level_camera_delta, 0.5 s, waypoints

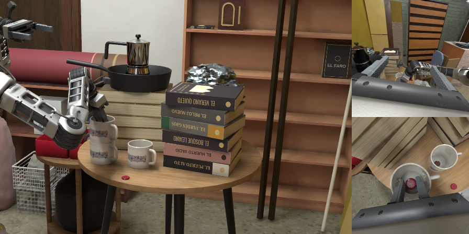R -263 486 1681, 31 87 38, 78 0 -62, 29. L -497 170 1719, 91 7 -41, -42 17 -89, 110. Camera 652, 1 27 96, 100 -3 0

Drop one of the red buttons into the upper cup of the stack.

R500500500500500500515 L500500500
